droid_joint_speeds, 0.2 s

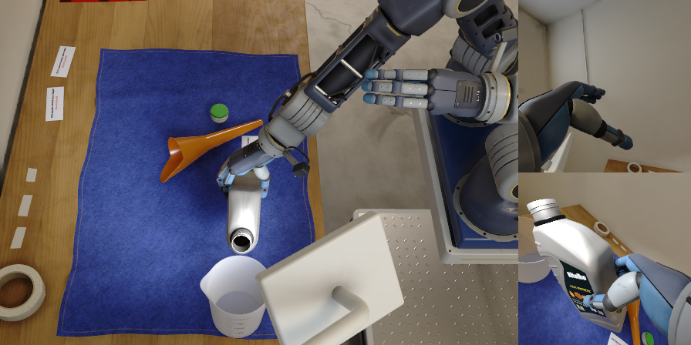R joints -37 32 -12 112 -40 0 73, 690 124 202, -4 22 -97, 100 1 -4, 53, tips 15 9 105, 16 76 107, 2 75 105, -11 74 102. L joints 1 -38 -22 135 -68 -21 95, 525 217 631, 83 -40 -39, -56 -53 -64, 81, tips 13 11 103, 18 -88 105, 4 -90 105, -11 -90 102. Torso joints 555. Camera 732 769 1250, -5 -55 -83, -100 2 5

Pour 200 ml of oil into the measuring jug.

[-0.13, -0.01, -0.10, -0.03, -0.01, 0.15, -0.01, 0.52, 0.000, 0.000, 0.000, 0.000, 0.000, 0.000, 0.000, 0.000, 0.000, 0.000, 0.000, 0.000, 0.00, 0.00, 0.00, 0.00, 0.00, 0.00, 0.00, 0.00, 0.000, 0.000, 0.000, 0.000, 0.000, 0.000, 0.000, 0.000, 0.000, 0.000, 0.000, 0.000, 0.000]
